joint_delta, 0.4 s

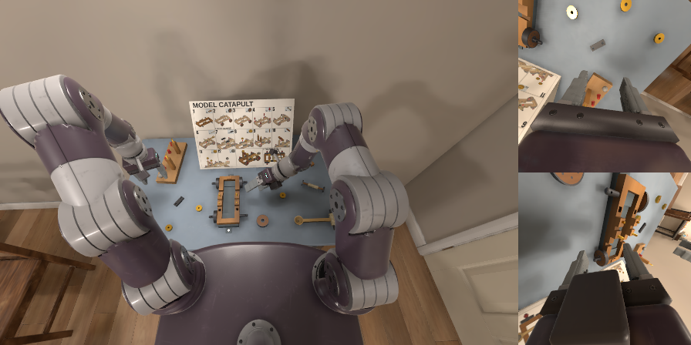R joints -9 37 38 90 78 44 90, 404 18 86, -6 68 -73, -41 65 64, 66. L joints 29 28 16 103 1 34 -8, 399 375 171, 0 -1 -100, -36 93 -1, 60. Torso joints 746. Base. Head 0 57. Camera 13 1 808, 54 0 -84, 0 -100 0

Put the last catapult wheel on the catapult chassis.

R518489484588543504731500
